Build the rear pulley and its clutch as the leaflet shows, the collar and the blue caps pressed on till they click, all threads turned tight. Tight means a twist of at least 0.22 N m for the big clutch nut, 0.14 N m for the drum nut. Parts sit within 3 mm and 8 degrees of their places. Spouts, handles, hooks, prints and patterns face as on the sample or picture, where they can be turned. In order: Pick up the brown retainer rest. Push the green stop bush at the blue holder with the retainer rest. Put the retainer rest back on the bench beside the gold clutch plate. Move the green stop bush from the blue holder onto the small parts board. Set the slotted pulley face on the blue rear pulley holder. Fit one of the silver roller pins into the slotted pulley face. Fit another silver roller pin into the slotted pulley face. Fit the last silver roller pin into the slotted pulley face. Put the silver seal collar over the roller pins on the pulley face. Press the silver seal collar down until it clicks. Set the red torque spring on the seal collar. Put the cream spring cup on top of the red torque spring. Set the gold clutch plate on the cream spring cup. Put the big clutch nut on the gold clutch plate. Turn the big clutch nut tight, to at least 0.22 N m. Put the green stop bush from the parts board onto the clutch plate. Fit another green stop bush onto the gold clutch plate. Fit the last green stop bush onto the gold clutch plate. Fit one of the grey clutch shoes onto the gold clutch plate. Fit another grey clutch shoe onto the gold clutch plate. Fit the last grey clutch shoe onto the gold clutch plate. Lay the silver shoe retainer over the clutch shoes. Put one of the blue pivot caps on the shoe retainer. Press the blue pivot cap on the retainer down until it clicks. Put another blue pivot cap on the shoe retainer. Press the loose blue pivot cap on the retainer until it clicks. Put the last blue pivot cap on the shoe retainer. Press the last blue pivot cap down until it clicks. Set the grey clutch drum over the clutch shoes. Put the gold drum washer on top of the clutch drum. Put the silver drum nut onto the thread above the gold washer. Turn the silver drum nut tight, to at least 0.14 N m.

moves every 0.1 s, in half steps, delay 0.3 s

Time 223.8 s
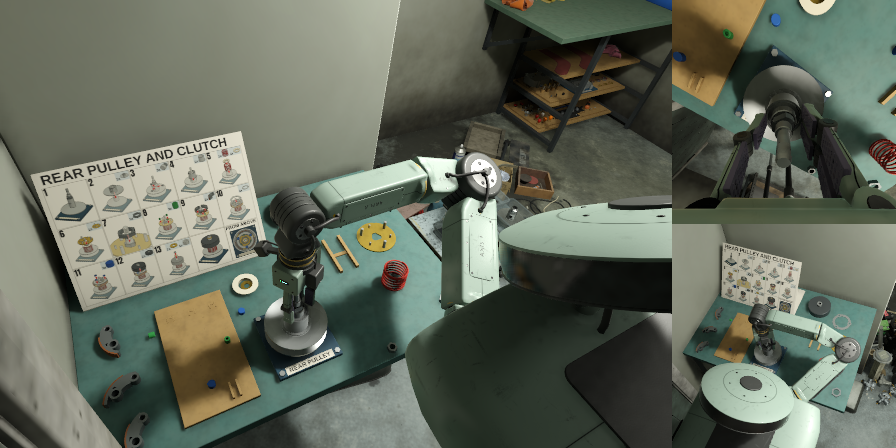C546 R494683376500600500547500588045e574635415

hold
hold
R500488500
R504474501
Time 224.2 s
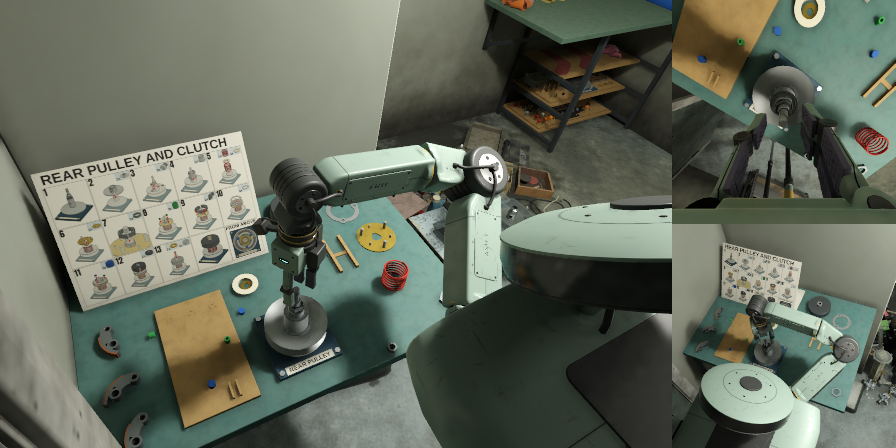C546 R494672376500600500547500588045e574630413

R514468509
R527468521500500500528
R548484536
R568506546
